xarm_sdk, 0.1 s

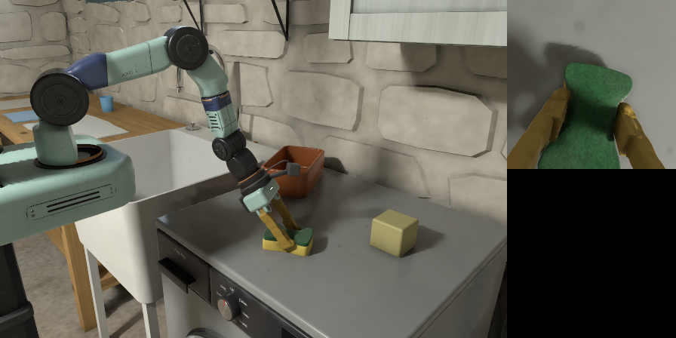R 393 -204 26, 28 -50 -82, -88 -48 0, 41. Camera -143 -687 447, 63 69 -36, 74 -67 -1
arm.set_servo_cartesian([393.2, -204.4, 26.0, 179.9, -35.0, -61.1])
arm.set_gripper_position(350)

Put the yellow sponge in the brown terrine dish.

arm.set_servo_cartesian([356.3, -227.2, 23.9, 180.1, -34.9, -61.2])
arm.set_gripper_position(338)
